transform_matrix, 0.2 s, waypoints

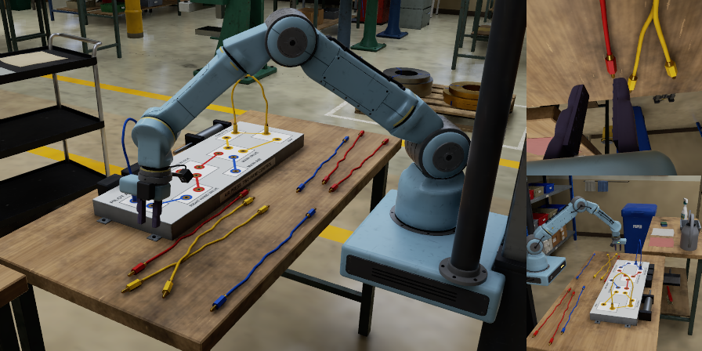R 543 380 101, -1 17 -98, -99 -10 0, 26. Base. Camera -180 1164 685, 46 -79 -42, -86 -50 1
matrix: 0.104 -0.995 -0.014 0.543 -0.979 -0.104 0.172 0.380 -0.173 -0.005 -0.985 0.101; gripper: 0.026
base: 0.000 0.000 0.000

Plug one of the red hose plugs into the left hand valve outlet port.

matrix: 0.000 -1.000 0.000 0.542 -0.967 0.000 0.257 0.410 -0.257 0.000 -0.967 0.077
